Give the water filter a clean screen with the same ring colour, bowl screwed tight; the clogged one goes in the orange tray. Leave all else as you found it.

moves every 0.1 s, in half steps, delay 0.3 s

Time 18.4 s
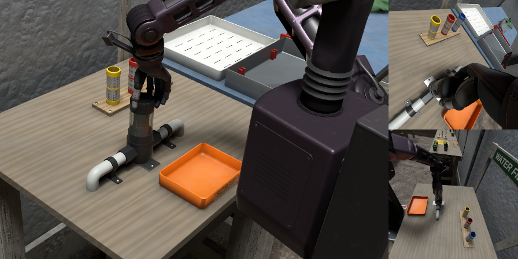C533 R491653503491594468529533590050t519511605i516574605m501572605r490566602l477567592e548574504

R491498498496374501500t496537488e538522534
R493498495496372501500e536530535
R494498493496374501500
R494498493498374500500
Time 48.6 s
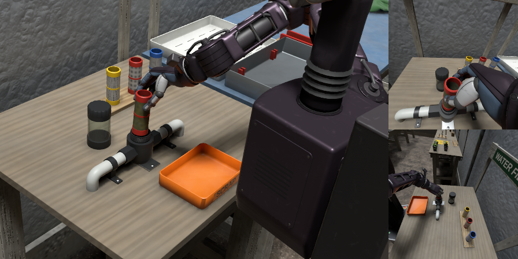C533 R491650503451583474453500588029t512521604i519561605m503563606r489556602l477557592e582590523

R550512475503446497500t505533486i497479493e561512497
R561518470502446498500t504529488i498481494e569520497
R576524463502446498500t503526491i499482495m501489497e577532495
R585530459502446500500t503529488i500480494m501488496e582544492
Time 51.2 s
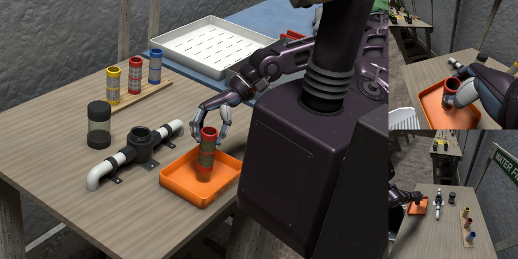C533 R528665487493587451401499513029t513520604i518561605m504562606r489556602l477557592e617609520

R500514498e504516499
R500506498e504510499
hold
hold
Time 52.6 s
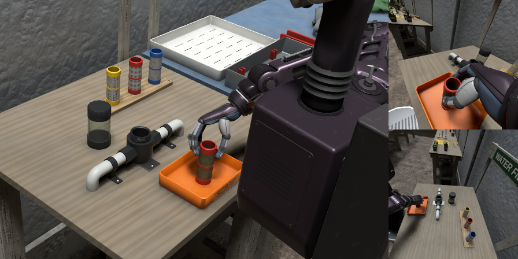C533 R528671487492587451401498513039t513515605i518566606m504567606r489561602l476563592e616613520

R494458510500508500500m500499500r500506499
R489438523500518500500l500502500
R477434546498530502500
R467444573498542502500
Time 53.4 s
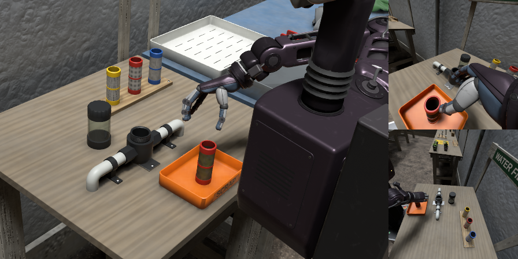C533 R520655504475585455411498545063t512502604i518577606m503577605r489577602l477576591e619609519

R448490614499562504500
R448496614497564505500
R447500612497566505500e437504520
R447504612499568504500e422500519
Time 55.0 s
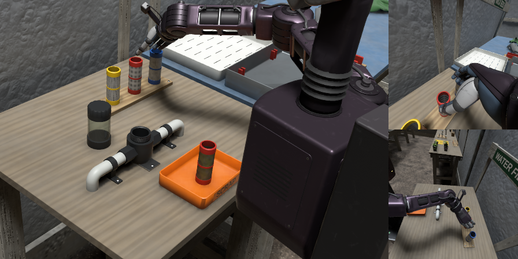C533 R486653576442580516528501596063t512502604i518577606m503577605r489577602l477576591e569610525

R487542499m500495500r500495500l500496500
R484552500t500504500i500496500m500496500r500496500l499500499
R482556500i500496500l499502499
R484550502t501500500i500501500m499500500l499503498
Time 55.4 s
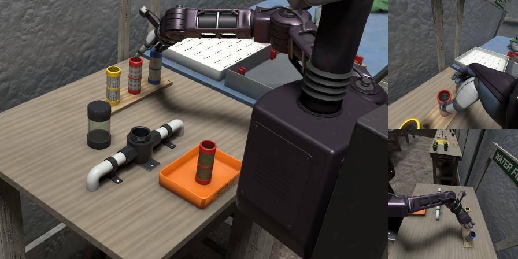C533 R485658576442580516528500596054t512507604i517573606m504572605r489572602l478569593e567613524

R490536500t501508500i500498500m500498500l499503498e480518494
R494522499t500501500i500500499m500499500l499503498e487506495
R498510498t500507500i500495500m500498500l499503498e493504497
Rt499497500i500499500m500500499l500502499
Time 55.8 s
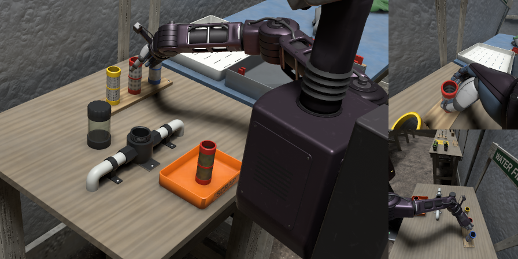C533 R482668577442580516527500596049t513509604i517572606m503570605r489570602l478569593e562618523

R500498498m500501500l499503499
Rm500501500l499503499
Rt500498500
hold
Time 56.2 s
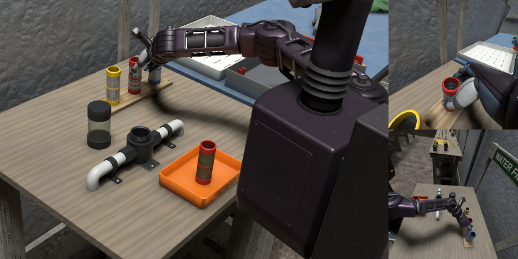C533 R482670577442580516527500596045t513511605i517569605m503569605r489570602l478568593e562619523

hold
R501496496
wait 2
R500498498
hold
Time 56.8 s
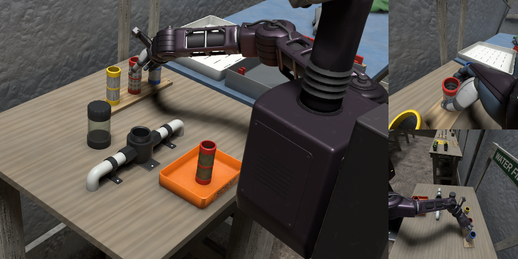C533 R482669577442580516528500596047t512510605i517569605m503570605r489570602l477568593e562619523

hold
Rt500512500i500488500m500488500r500488500l499496498
hold
Rt500512500i500488500m500488500r500488500
Rt500502499i500499499m500500499r500495500l500494499
Rt501511498i500496499m500500499
Rt502520494i500492497m500498498
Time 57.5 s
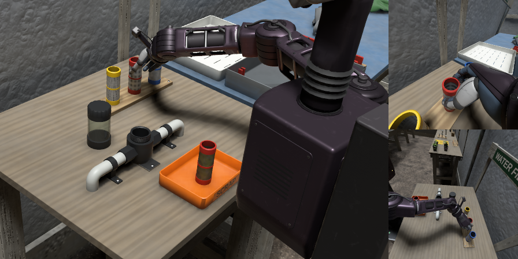C533 R482669577442580516528500596032t512516605i517561606m503561606r489560602l477564592e562619523

Rt502522493i500489497m500495498
Rt502521494i500487497m501491498r500499500l500498500
R500494498i499486497r500498500l500498500
R500486498t501519495
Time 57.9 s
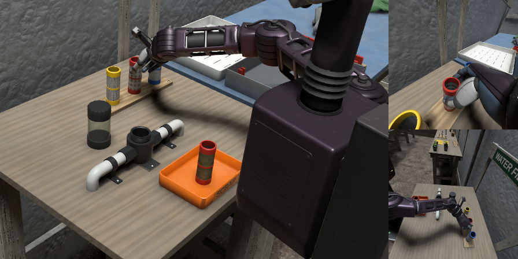C533 R482670577442580516528500596030t513519604i518561605m503562605r489557602l477559592e562619523

R500468498
R501448496
R501426496
R500408498e506448501
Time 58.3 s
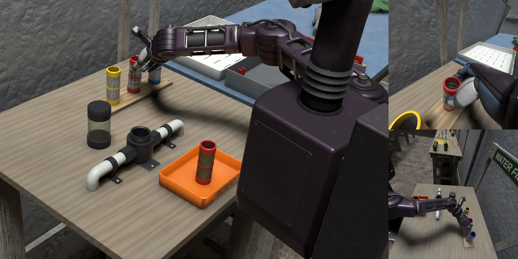C533 R481668577442580516528500596030t513519604i518561605m504562605r489555602l477557592e562618523

R500402490e508446500
R501406477502494498500e516448500
R505428450502488498500
R508456418500480498500
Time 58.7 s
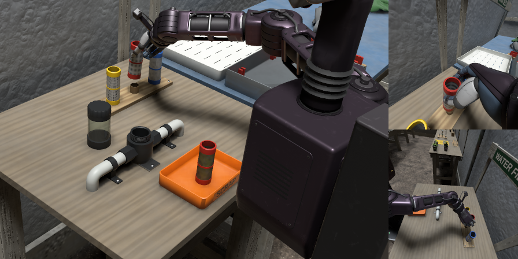C533 R482653577442580516528500596030t513519604i518560605m504561605r489555602l477557592e564608523

R513478391500474498500
R513490374499468496500
R514498368499466496500e544484503
R513500366499466496500
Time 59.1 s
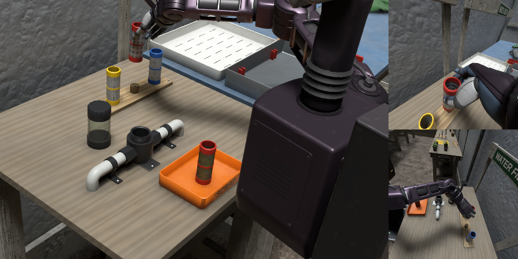C533 R483640565442581511518500598030t513519604i518560605m504561605r489555602l477557592e572602525

R513502366499466496500
R512504368499466496500
R512512379499470496500
R510522389499472496500e498500500
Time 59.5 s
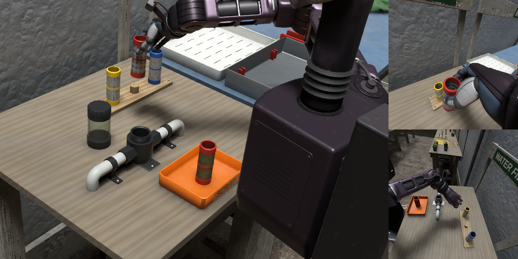C533 R486639539443582498495499600030t513519604i518560605m504561605r489555602l477557592e580600525

R509534404499476496500e490506500
R506542419500480498500e488514503
R505540438498484498500
R505528456498490498500
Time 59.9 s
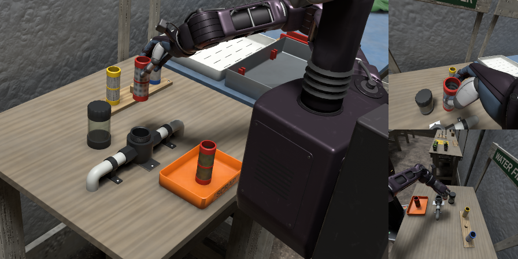C533 R489643513447584486473499596030t513519604i518560605m504561605r489555602l477557592e580600525

R502516473500494500500
R501506487500496500500
hold
hold
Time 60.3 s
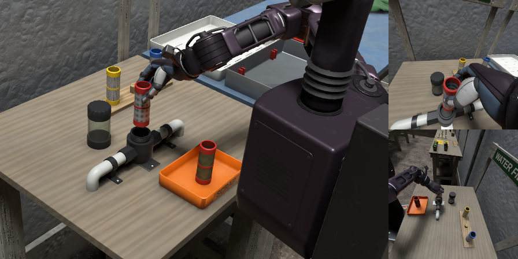C533 R491650504449584482466500594030t513519604i518560605m504561605r489555602l477557592e577603525

hold
R498500498
R497504497
R499508496502500502500
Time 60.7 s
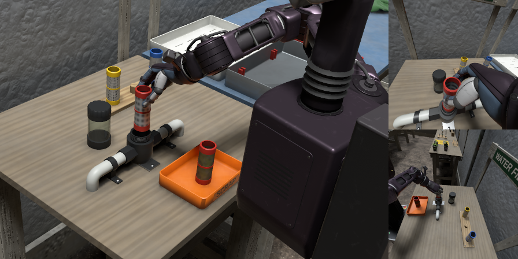C533 R491650503449584481465500594030t513519604i518560605m504561605r489555602l477557592e578603525

R499510496
R500514498
R500516498
R500518498
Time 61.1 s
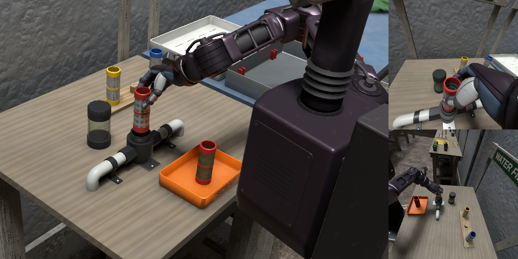C533 R490651503448584481465499594030t513519604i518560605m504561605r489555602l477557592e577605526

R500520498
R500524498
R502528498
R500528498e496512501
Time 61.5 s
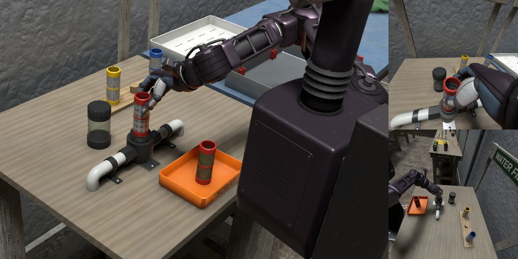C533 R490655503448583482465499594030t513519604i518560605m504561605r489555602l477557592e577607526

R500526498
R499520496
R500516498500500500500
R500512498t499521494i500487497
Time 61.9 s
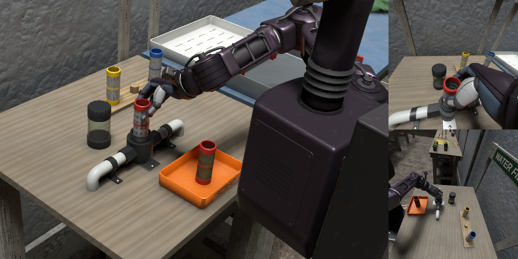C533 R490660503448583482465499594029t513519604i518560605m504561605r489555602l477557592e576610526

R498510498
R498504498
R498498498
R498498498
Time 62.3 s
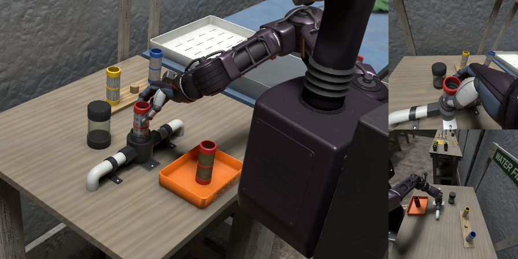C533 R491661503447583482465498594029t514519604i518560605m504561605r489555602l477557592e576611526

hold
hold
Rt500511498i499494499m500496499
R500498498t501500500i500499500m500499500
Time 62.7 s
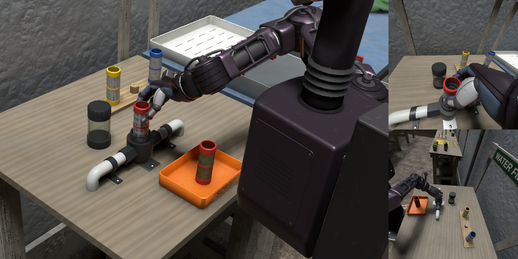C533 R490660503448583482465499594031t513518604i518561605m504562605r489555602l477557592e576610526

Rt500498500i500502500m500502500r500502500l500502500
Rt500496500i500504500m500504500r500505500l500505500
Rt500490500i500511500m500511500r500512500l500515500
Rt500480500i500518500m500518500r500519501l499520499
Rt500484500i500515500m500514500l500516498
Rt500491500r500514499l501508498
Rl501504498
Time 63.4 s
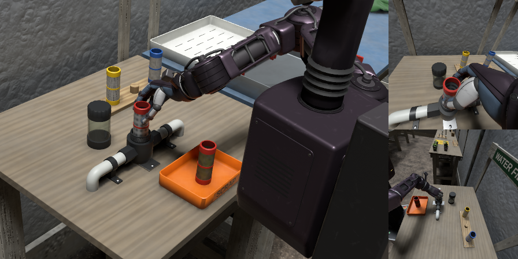C533 R490660503448583482465499594051t513508605i518571606m504572606r489566603l476571592e576610526

Ri499500500
hold
R500498498
R500496498l499503499
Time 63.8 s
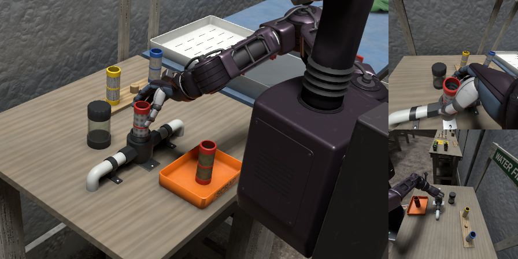C533 R490660503448583482465499594068t513499605i518580606m504580606r489580602l478578591e576610526

hold
R499488496
R499476496502498500500
R494458501505488495500
R489442505507474486500
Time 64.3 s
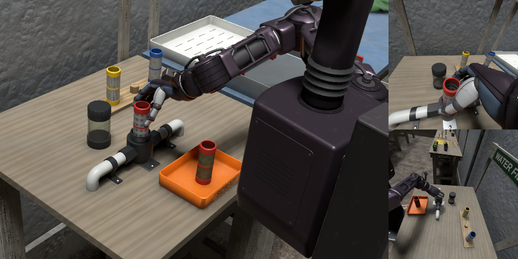C533 R490659503448583482465499594068t513499605i517579606m504580606r489580602l477580590e576610526

R477442509510460479500
R465458516512448473500e487442489
R453476521514438470500e470448486
R446486524515436468500
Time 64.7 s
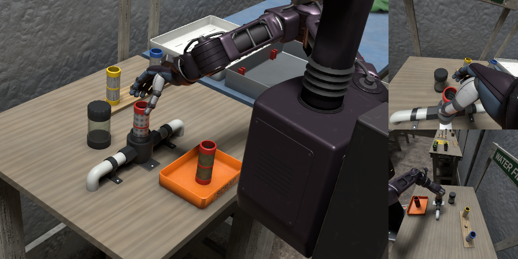C533 R489650504458588478450498587068t513499605i517579606m504580606r489580602l477581590e578601525

R446494524515434468500
R446498522515434468500
R447506520516434470500
R449516520516434470500
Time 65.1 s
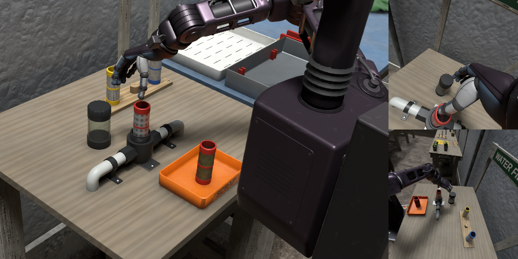C533 R479646509490596476419506558068t513499605i517579606m504580606r489580602l477581590e569593522

R453526517516436470500
R454532516516438470500
R464530512513448475500
R475522508510460481500
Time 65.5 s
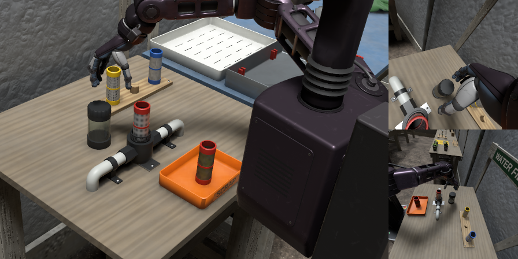C533 R470649514519597488404521518068t513499605i517579606m504580606r489580602l477581590e551597517

R486512503508476490500
hold
hold
R500498500
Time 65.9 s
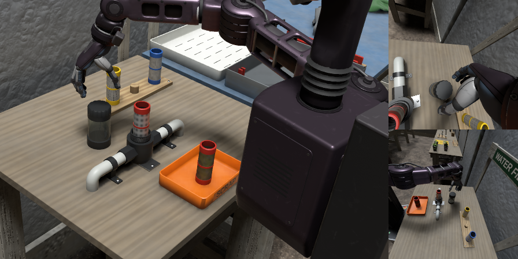C533 R465654516534594502406534492068t513499605i517579606m504580606r489580602l477581590e537603509

hold
hold
R500508498
R502520500
R502538500
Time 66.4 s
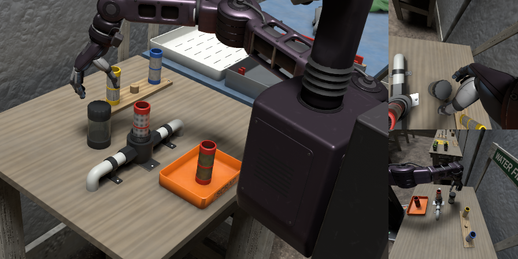C533 R464654516534594503407534491068t513499605i517579606m504580606r489580602l477581590e536603508

R502548498
R502552498
R502546498e498520500
R502534498
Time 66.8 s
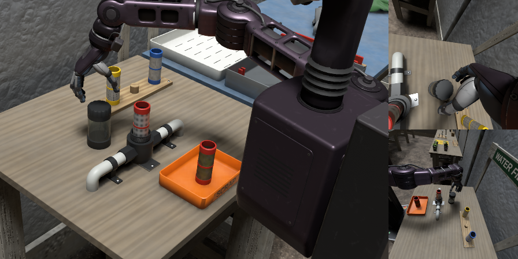C533 R465660517534594503407534491068t513499605i517579606m504580606r489580602l477581590e536607509

R500520498
R500508498
hold
hold
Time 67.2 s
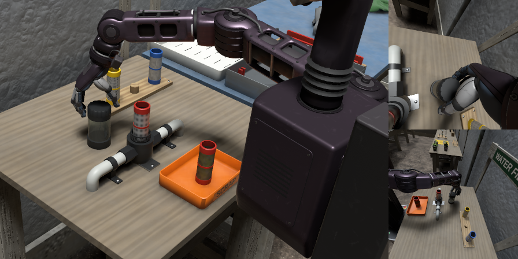C533 R465669517534594503406534492068t513499605i517579606m504580606r489580602l477581590e536610509

Rt499505500i500495500m500495500r500493500l500495502
Rt499511500i500489500m500488500r500487500l500489502
Rr500487500l500489502
Rt500510500i500490500m500488500r500490500l500494500
Rt501506500i500498500m500501499r501500500
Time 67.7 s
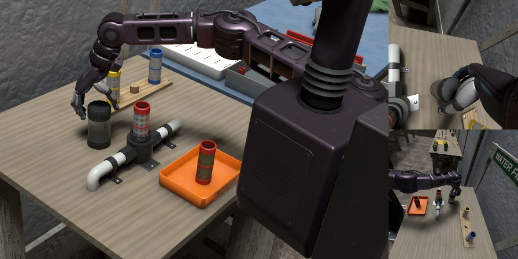C533 R465669517534594503406534492064t513501605i517577606m504577606r489577602l477578590e536610509

Rt502523498i500491500m500497499r500503500l500501500
Rt503538492i500484498m500494498l500501500
Rt503539490i499480497m500490498
Rt503538488i499475495m500485497r500497500l500497500
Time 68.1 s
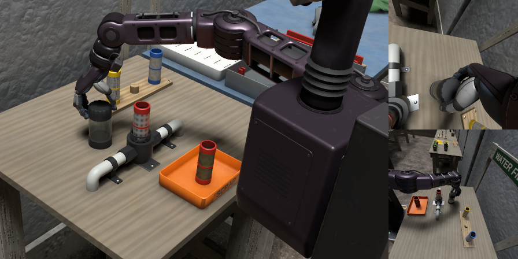C533 R465669517534594503406534492054t513505605i518572606m504571606r490567602l477570591e536610509

R500490498i499472495m500483497r500495500l500496500
R501476496500498500500l500496500
R503448495500488500500m501483497
R505426493500476502500
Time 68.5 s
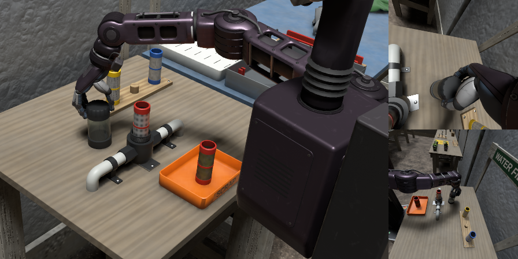C533 R465669517534594503406534492049t513511604i518574605m503573605r489568602l477569592e536610509

R508410492498460502500
R512404489498448502500e501452494
R513404487498442502500e497440486
R517404484500438502500e494432481
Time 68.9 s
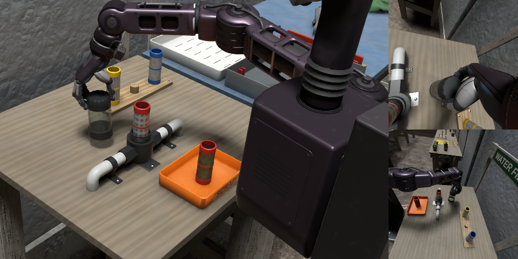C533 R465658516533594507408534481049t513511604i518574605m503572605r489564602l477566592e537604509

R527412482500436500500e504438483
R536422478498436500500e511432483
R545440474498436500500t502536489e526428486
R553456470498438502500e535430492
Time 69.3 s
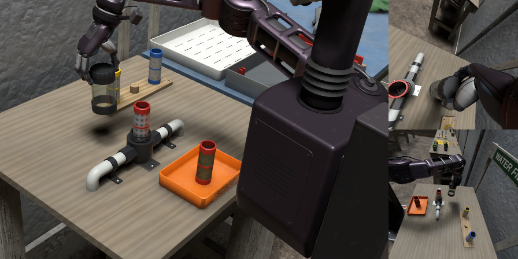C533 R468638515526595519423532445049t513511604i518574605m503572605r489564602l477566592e538592506

R558476467498438500500e538444498
R558490467496438499500e537458500
R557502469496440499500e535468500
R553506472498444500500e529472502
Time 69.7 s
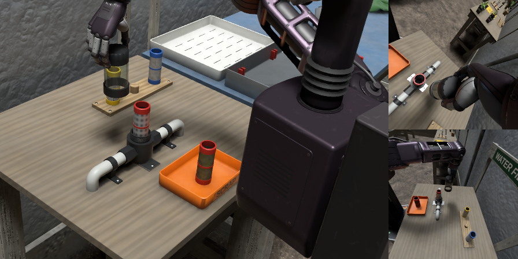C533 R477627510514595527454531417049t513511604i518574605m503572605r489564602l477566592e545578505

R542504476498456500500e524478499
R527502482500472498500e514484497
R512502489500486498500e505492497
R503500495
